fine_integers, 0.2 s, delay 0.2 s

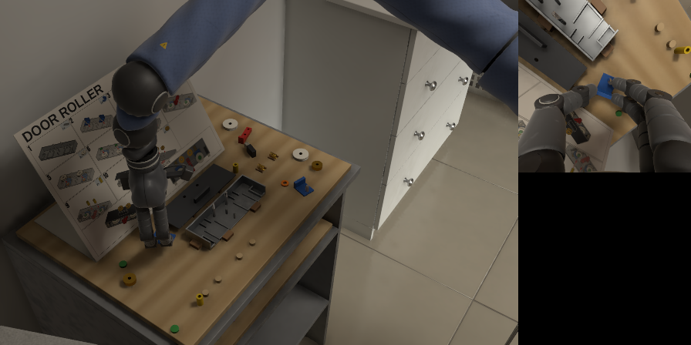R 604 -721 70, -3 6 -100, 56 83 3, 23, tips 0 -24 176, 15 21 177, -15 22 178. Base. Camera 956 56 1023, -44 -57 -69, -79 61 0
60411,-72059,7038,-9037,-29606,-726,2300,0,-2385,17601,1517,2137,17742,-1517,2193,17798,0,0,0

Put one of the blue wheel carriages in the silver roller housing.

56994,-72133,8703,-9819,-29130,-545,798,0,-1791,17404,1517,1798,17622,-1517,1492,17598,0,2,-2
